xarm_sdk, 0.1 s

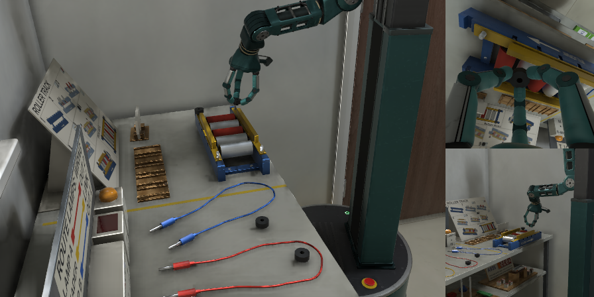R 339 28 119, 24 10 -97, -16 98 6, 24, tips 0 -20 152, 17 10 152, -18 10 152. Base. Camera 277 1278 603, 8 -88 -46, -100 -7 -5
arm.set_servo_cartesian([338.7, 27.6, 119.0, 176.6, 14.4, -171.4])
arm.set_gripper_position(136)
arm.move_thumb(0.0, -20.3, 151.6)
arm.move_index(17.3, 10.0, 151.7)
arm.move_middle(-17.6, 10.1, 151.7)
base.move(0.0, 0.0, 0.0)

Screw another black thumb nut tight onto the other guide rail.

arm.set_servo_cartesian([345.2, -18.7, 116.6, 181.0, 5.9, -151.5])
arm.set_gripper_position(53)
arm.move_thumb(0.0, -10.5, 147.4)
arm.move_index(3.4, 2.1, 144.8)
arm.move_middle(-3.7, 2.2, 144.7)
